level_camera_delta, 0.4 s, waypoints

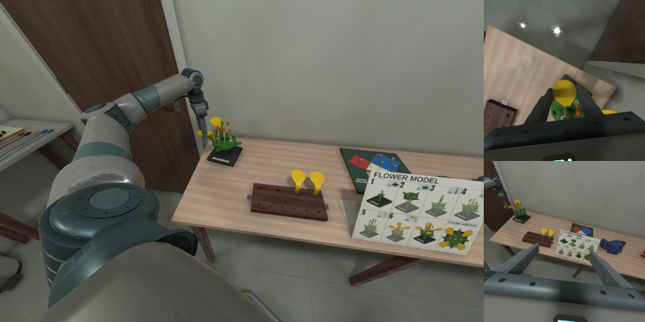R 467 35 -78, 4 62 78, 100 -2 -4, 128. L -199 475 700, 1 100 -1, -44 2 90, 58. Base. Head 39 44. Camera 1515, 0 70 72, 100 0 0

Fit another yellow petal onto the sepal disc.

R500500500500500500500 L500501500500500500512
